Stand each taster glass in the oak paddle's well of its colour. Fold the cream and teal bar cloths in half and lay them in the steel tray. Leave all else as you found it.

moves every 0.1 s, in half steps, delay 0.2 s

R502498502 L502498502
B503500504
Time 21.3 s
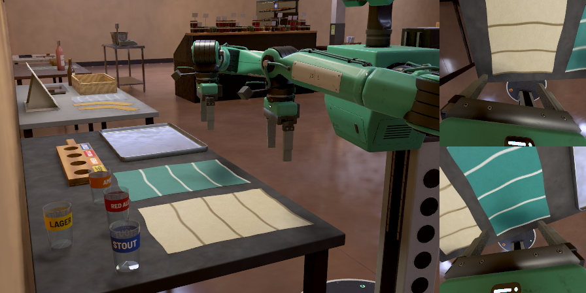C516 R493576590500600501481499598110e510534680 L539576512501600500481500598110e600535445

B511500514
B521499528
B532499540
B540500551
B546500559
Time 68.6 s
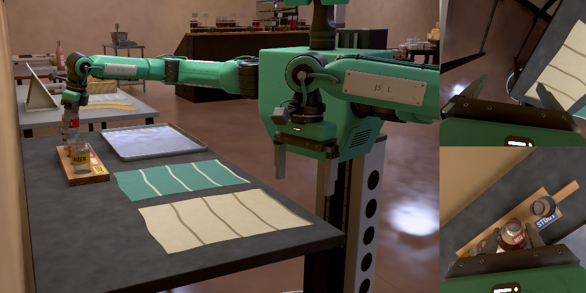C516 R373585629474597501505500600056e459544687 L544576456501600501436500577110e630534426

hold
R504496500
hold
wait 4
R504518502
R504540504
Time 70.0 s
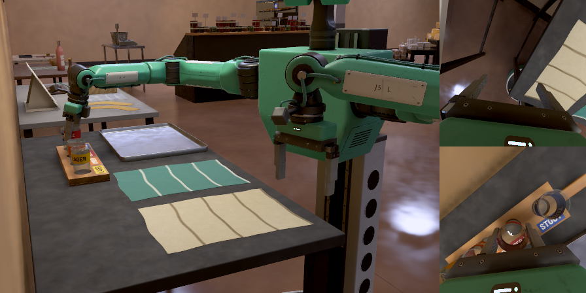C516 R373597630474597501505500600056e459545688 L544576456501600501436500577110e630534426

R504522500
R504510500
hold
hold
hold
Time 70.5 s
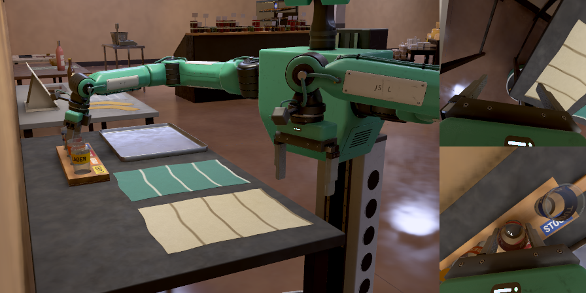C516 R374602630474596502505500600056e459545688 L544576456501600501436500577110e630534426

R502502502498500498521
hold
R502498500500500500500
hold
hold
hold
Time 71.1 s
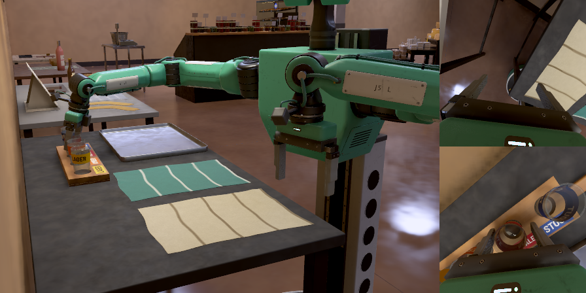C516 R373603630474597501505500600077e459546688 L544576456501600501436500577110e630534426

hold
R502478500 L500500502500504500500
R502454500 L498500504500506500500
R504428500 L498500506500508500500
R508410496500502500500 L496500506500512500494
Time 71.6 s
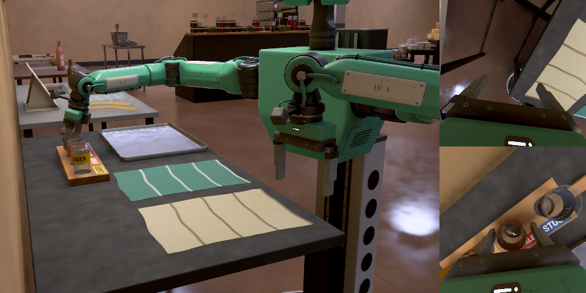C516 R373600630474597501505500600077e459545688 L544576456501600501437500578110e630534426

R530414478500508498500 L490502510500520500500
R554432458498514498496 L486502516500528502491
R572464442496520496500e494490494 L482504518500534502500e486502496
R582488434496522494500 L482504518500536500495e466506496
R590496430496524494500 L480502520500534498500e460502496
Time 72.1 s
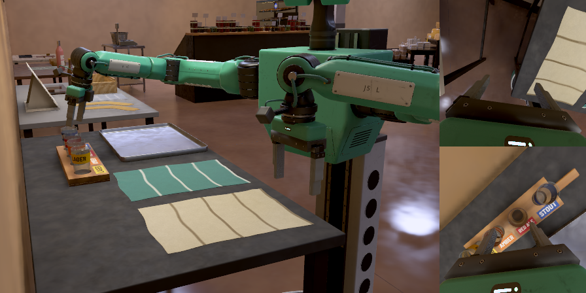C516 R381580623475597502512501599073e459544688 L540577459500600501453500588100e626534425

R590502430496524494496 L480504520500534500496
R588504430496524494500 L482504520500536502500
R588502430496524494500 L482504520500536502495
R588502430496524494500 L480504518500534500500
R588504430496524494495 L480504518500534500496
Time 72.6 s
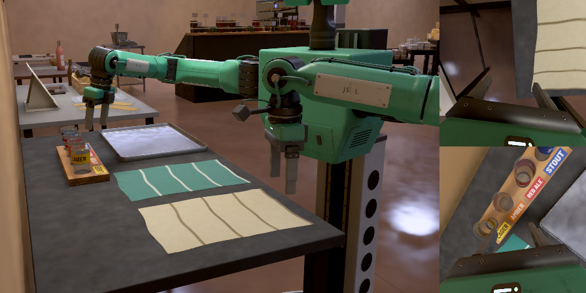C516 R405580604480598504535503594069e456542685 L534578465501600501486500599086e617535424

R588502430496524494500 L482502520500534500500
R590502430496522494500 L482502520500534500496
R588502432496522494500 L482504520500536502500
R588502430496524494496 L482504520500536502495
R588500430496524494500 L480504520500534500500
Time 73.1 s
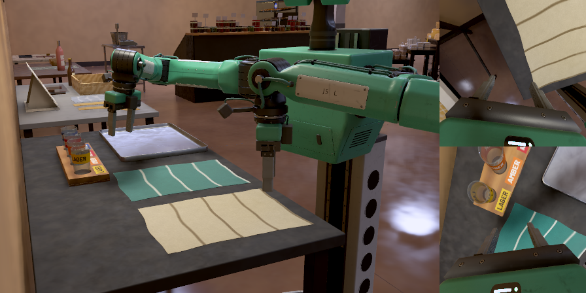C516 R429581585486599505555504583064e449542675 L528580470501600500520499598078e608536424

R588500430496524494500 L480504520500534500496
R588502432496524494500e466496420 L480502520500534500500e470500502
R588502432496524494495e468494414 L482502520500534502495e472498504
R586500432496524494500e472496408 L482504520500536502500e472500504
R588500430496524494500e474498404 L480504520500536500496
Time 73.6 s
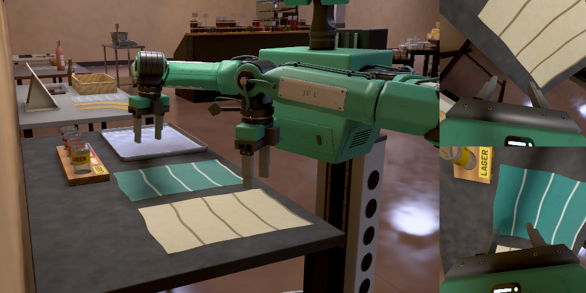C516 R453582565491600504573504568055e439542655 L522581475501600500551499586064e599536425

R588500430496524494500 L480502520500534500500
R586502432496524494496 L480504520500534502496
R584502432496524494500 L480504520500536502500
R580500438496522496500 L482502520498534500496
R562500454496516496500 L482502520498532500500
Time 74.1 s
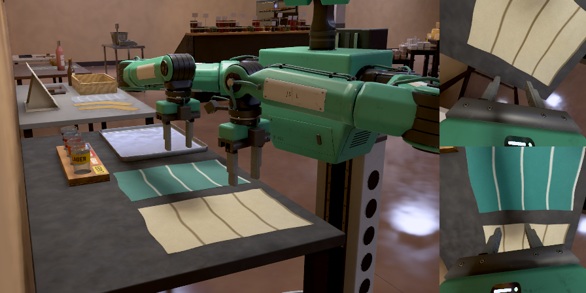C516 R476583546497600502587502550051e433541627 L516583480500600500577499563056e591537426

R540500470496510496500 L484502518500528500500
R522498484498506498500e502492476 L490500514500520500500
R514498492e502494484 L494500508500510502500
R512498492498502500500 L498500504500506502500
R512498492498504498500 L500498504500504500500
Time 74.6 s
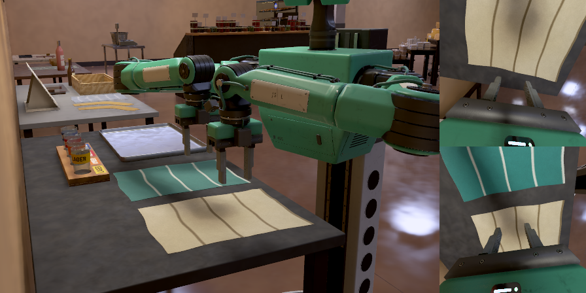C516 R489583536499600500592500539051e433541609 L511583484501600500591500542052e584538428

L498498504500504500500
R502500502500500500500 L498500504500504500500
hold
hold
hold
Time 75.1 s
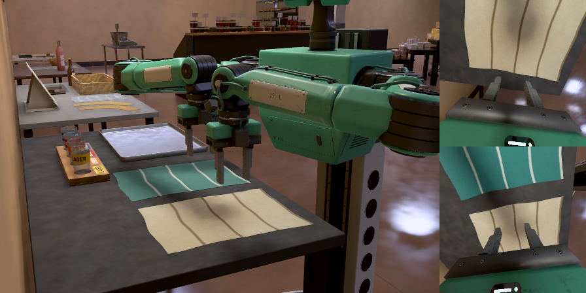C516 R490583535500600500593500538051e433541607 L511584485500600500592500538052e583538429

hold
hold
R500500502 L504496502
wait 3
R504516502 L504516502
R506536504 L506536504
R508560504 L508560504e506528496
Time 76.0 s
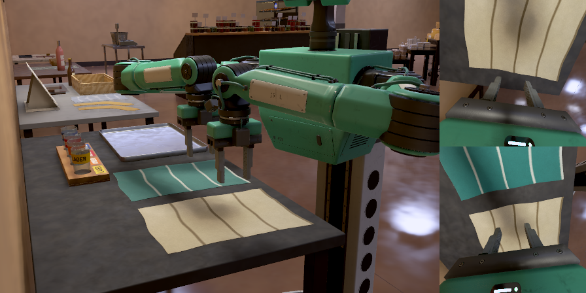C516 R490583535500600500593500538051e433541607 L511583485500600500592500538052e583538428

R510578504500498500500 L508578506
R510586502 L508584506
R508584502 L508582506
R506572502 L506572504
R504558502500500500500 L504560502500500502500
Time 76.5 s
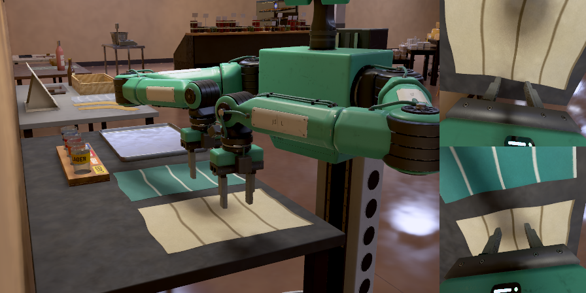C516 R492601535500600500592500539051e433551607 L513601486500600500592500538052e584547428

R502540502 L502540502
R502526502 L502526500
R500520502 L502520502
R500516502 L502520502500500500497e496504502
R500516502502500500497 L502520500500500500496
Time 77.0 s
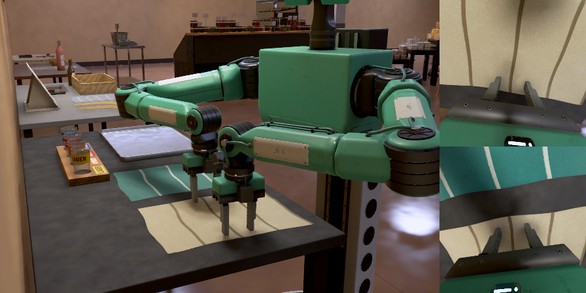C516 R493616535500600500592500539051e434560607 L513616486500600500592500538052e585555428

R500516502502500500496 L500520500
R500516500500500500490
hold
R498516500500500500507
hold
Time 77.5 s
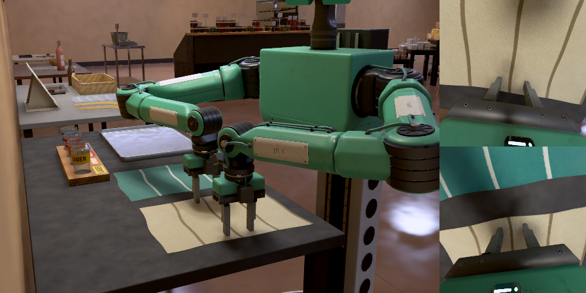C516 R493616536500600500592500539043e434560607 L514616486501600500592499538049e584554429

hold
R498514500 L498516500
R498512500500500500490 L498512500500500502490
R498510500 L498510500500500502490
R498510502500500500490 L500508500500498502490
R500508502500500500490 L500508500500498502490
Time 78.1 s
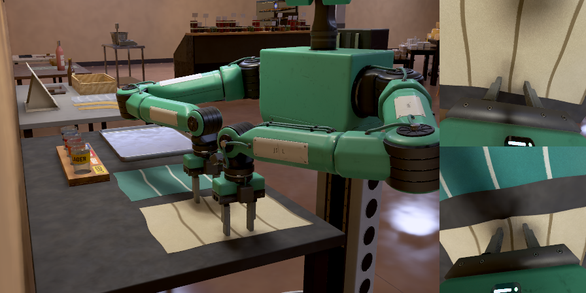C516 R493616536500600500592500539042e434560607 L514616486501600500592499538042e584554429

R500508502500500500490 L500506500500500502490
R500506502500500500490 L498506500500500502490
R500506502500500500490 L498504500500500502490
R500504502500500500491 L498504500500500502490
R500504502500500500491 L500502500500500502490
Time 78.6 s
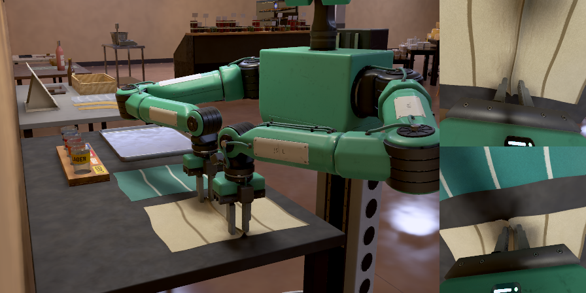C516 R493616535500600500592500539018e434560607 L514616486501600500592500539023e584554428

L500502500500500502493
L500502500500500500494
hold
hold
R502490502e496488502 L502490502
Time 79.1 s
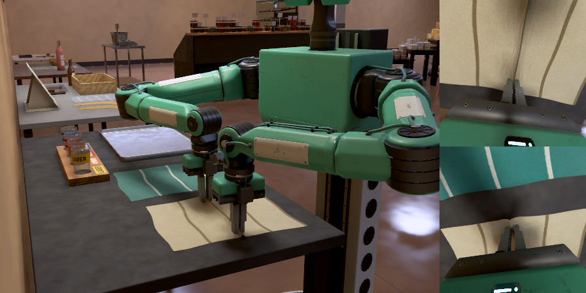C516 R492616535500600500592500539008e434560607 L513616486500600500592500539003e584554428

R502472502 L502472502
R502446502500502500495 L502446500500500500495
R502426502 L502426500
R502414502 L502412502
R500408502 L500408500
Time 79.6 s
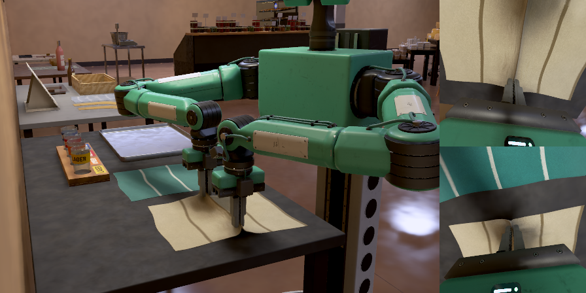C516 R492610535500600500592500539002e434556607 L513610486500600500592500538002e585551428

R500404502e496474498 L500406500e498448500
R502404502 L500406500
R502408502e502428496 L500406500e496474500
R502410502 L502410500e498456504
R502420502 L504422502
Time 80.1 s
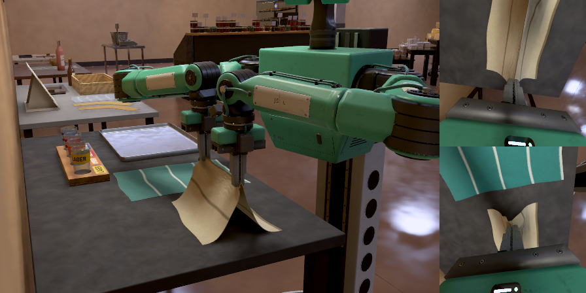C516 R492585536500600500592500538002e433545605 L513584486500600500592500538002e584538428

R502438502e506454498 L502438502
R500464502e506458504 L500464500
R500480500e502472508 L500480500
Re502488502 L502492500
R502498502
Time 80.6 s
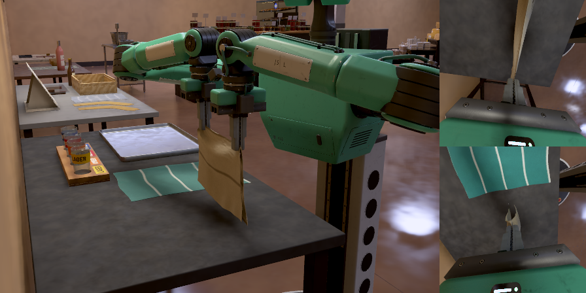C516 R493566536500600500592500538002e435528605 L513565486500600500592500538002e583528429

hold
hold
L502498502
hold
B500499499
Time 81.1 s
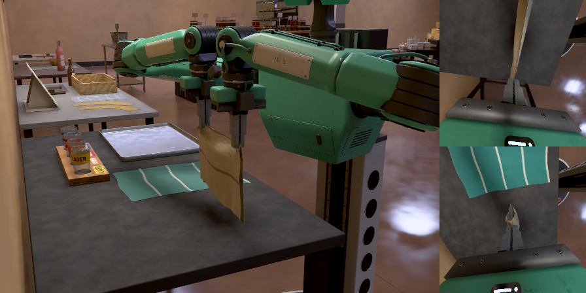C516 R492565535500600500592500538002e435526606 L513564486500600500592500538002e583528429

B501495494
B501487486
B501478476
B502469466
R496498510 B502461458
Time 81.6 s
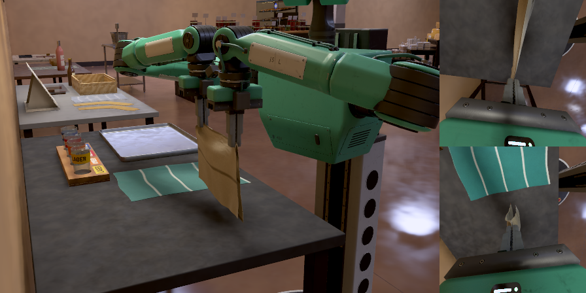C516 R490565538500600501593500536002e434526611 L510564489500600501593500536002e578528431

B502454450
B502448443
B502443437
B502438432
B502435429
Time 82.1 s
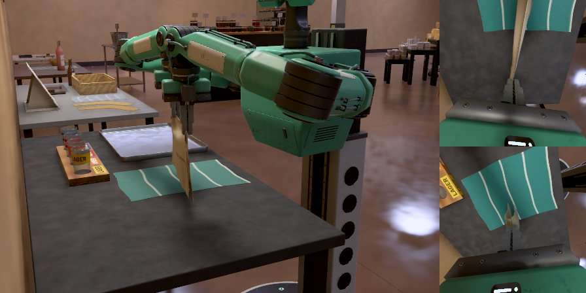C516 R469565574500600501598500520002e426526654 L480564521500600501598500520002e537528453

B502433426
B501432425
B501433426
B501434427
B502437430
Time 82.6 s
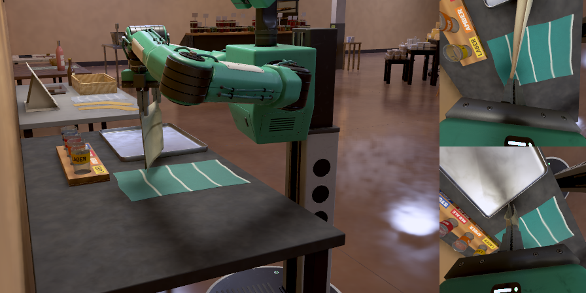C516 R448565636500600500600500492002e430526724 L445564582501600500600499492002e481528500

B502440433
B502445439
B502451446
B502457453
B502465461
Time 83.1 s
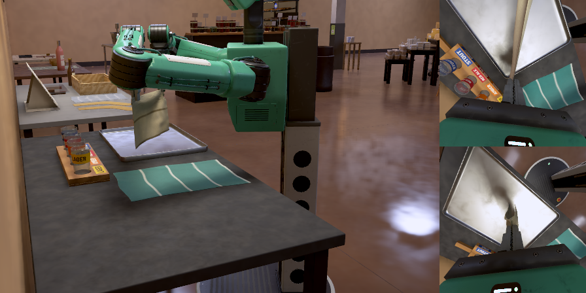C516 R446565698500600500594500466002e451526788 L429564647501600500594499466002e442528557

B502473470
B501482480
B501490489
hold
hold
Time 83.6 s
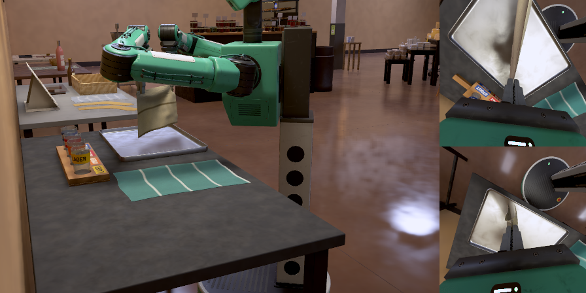C516 R452565729500600500589500454002e469526817 L427564682500600500589499453002e428528591

hold
hold
hold
hold
hold
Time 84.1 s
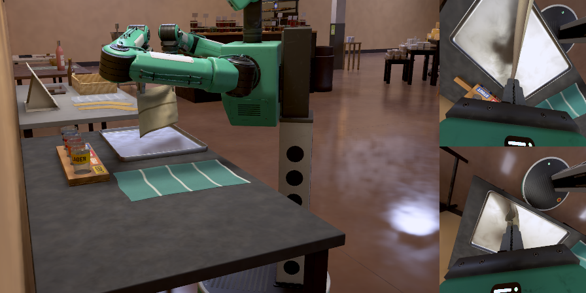C516 R452565729500600500588500453002e470526819 L427564682500600500588500453002e428528592

hold
hold
hold
hold
hold
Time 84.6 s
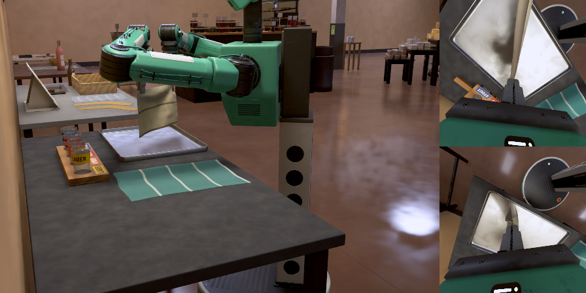C516 R452565730500600500588500453002e470526819 L427564682500600500588500453002e428528592

hold
R506498490500504500500 L498498494500504500500
R512498476500510500500 L494498486500510500500
R518500456500520500500 L488500474500520500500
R524500438500528500500 L482500464500528500500
R528498424500532500500 L478500458500532502500
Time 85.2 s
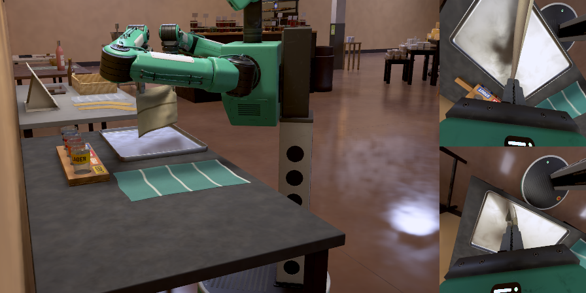C516 R453565727500600500587500450002e468525817 L426564681501600500586500450002e428528591

R528498416500534500500 L478500458498534502500
R528500414500536500500 L478500460498536502500
R526502418500536498500 L480500466500536500500
R522504424500536498500 L480504478500534500500
R518510436498534500500 L478508488498534502500
